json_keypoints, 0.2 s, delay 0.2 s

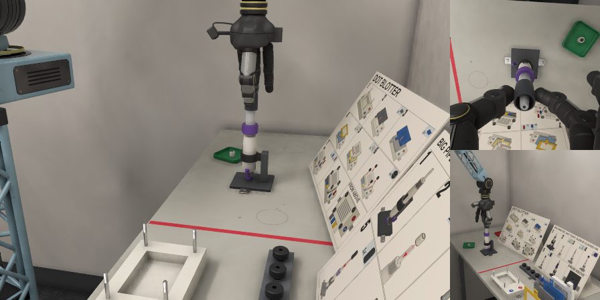R 365 -480 1044, 0 0 -100, 96 27 0, 25, tips 0 -26 175, 30 94 177, 0 23 178, -30 104 173. Base. Camera -500 -879 1250, 83 45 -34, 48 -88 0
{"arm": {"points": [364.9, -480.2, 1164.0, 343.0, -485.9, 1044.0, 386.7, -473.4, 1044.1], "thumb": [0.0, -26.2, 175.2], "index": [30.3, 94.1, 176.5], "middle": [0.0, 22.5, 178.0], "ring": [-30.3, 104.4, 172.7]}, "base": [0.0, 0.0, 0.000]}

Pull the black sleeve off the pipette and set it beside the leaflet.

{"arm": {"points": [390.7, -487.8, 1244.9, 375.7, -491.2, 1124.9, 405.2, -482.8, 1124.9], "thumb": [0.0, -17.6, 172.5], "index": [30.3, 94.0, 176.7], "middle": [0.0, 9.6, 173.1], "ring": [-30.3, 107.9, 170.6]}, "base": [0.1, 0.0, 0.000]}
